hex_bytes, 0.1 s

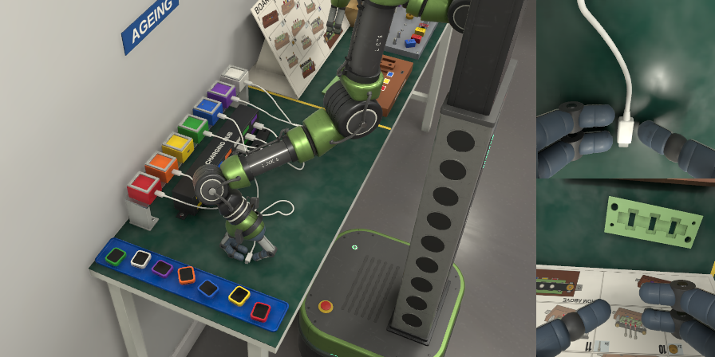R 194 1135 1700, -8 100 2, -28 0 -96, 22, tips 0 -20 130, 12 19 131, -12 19 131. L -46 1292 983, 6 100 -3, 93 -7 -35, 18, tips 0 18 129, 12 -17 130, -12 -17 130. Base. Camera 1292, 0 72 69, 100 0 0

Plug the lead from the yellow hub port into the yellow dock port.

800800800800800800D42800800800800800800800800800800800800800800800DCB8007E57FF8008187FA80081E7FC800800800
